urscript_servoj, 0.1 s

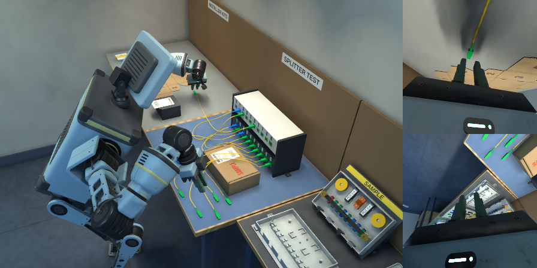R joints 157 75 -84 115 -85 108 -125, 449 -417 271, 37 -10 -92, 29 96 1, 19. L joints 145 76 -117 90 -111 96 -65, 469 630 47, -11 48 -87, -98 -22 0, 19. Torso joints 301. Base. Camera 391 -1278 1149, 5 79 -61, 100 -6 0
servoj([2.7353, 1.3169, -1.4669, 2.0021, -1.4834, 1.8786, -2.1771]) # right
rq_move(210) # right
servoj([2.5303, 1.3203, -2.0481, 1.5699, -1.9448, 1.6792, -1.1277]) # left
rq_move(212) # left
set_torso([0.301])
set_base([0.000, 0.000, 0.0000])

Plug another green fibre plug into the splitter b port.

servoj([2.5059, 1.3184, -2.0528, 1.5605, -1.9486, 1.6510, -1.1222]) # left
